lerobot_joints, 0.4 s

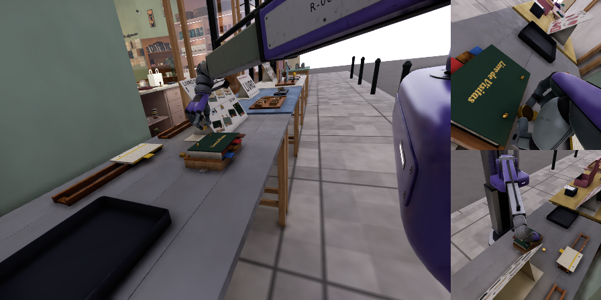R joints 27 82 284 30 -104 -124, 691 -238 888, -1 -1 -100, -15 99 0, 3, tips 18 30 104, 18 64 105, 7 32 71, -8 28 65, -17 30 57. Torso joints 700. Base. Camera 176 306 1107, 57 -73 -39, -81 -57 -12
{"j1.pos": 27.1, "j2.pos": 81.6, "j3.pos": 283.9, "j4.pos": 29.8, "j5.pos": -103.5, "j6.pos": -124.2, "grip.pos": 3, "thumb_x.pos": 18.3, "thumb_y.pos": 30.1, "thumb_z.pos": 104.4, "index_x.pos": 18.0, "index_y.pos": 64.0, "index_z.pos": 104.8, "middle_x.pos": 7.0, "middle_y.pos": 31.7, "middle_z.pos": 70.8, "ring_x.pos": -7.6, "ring_y.pos": 28.0, "ring_z.pos": 64.9, "little_x.pos": -16.9, "little_y.pos": 30.4, "little_z.pos": 57.0, "t1.pos": 700.3, "forward.pos": 0.0, "left.pos": 0.0, "turn_left.pos": 0.0}

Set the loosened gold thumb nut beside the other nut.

{"j1.pos": 27.3, "j2.pos": 81.1, "j3.pos": 231.7, "j4.pos": 37.3, "j5.pos": -78.8, "j6.pos": -89.6, "grip.pos": 0, "thumb_x.pos": 18.4, "thumb_y.pos": 39.6, "thumb_z.pos": 99.7, "index_x.pos": 20.1, "index_y.pos": 53.2, "index_z.pos": 99.2, "middle_x.pos": 6.9, "middle_y.pos": 31.5, "middle_z.pos": 71.4, "ring_x.pos": -7.8, "ring_y.pos": 27.9, "ring_z.pos": 64.3, "little_x.pos": -16.5, "little_y.pos": 30.4, "little_z.pos": 57.4, "t1.pos": 700.3, "forward.pos": 0.0, "left.pos": 0.0, "turn_left.pos": 0.0}
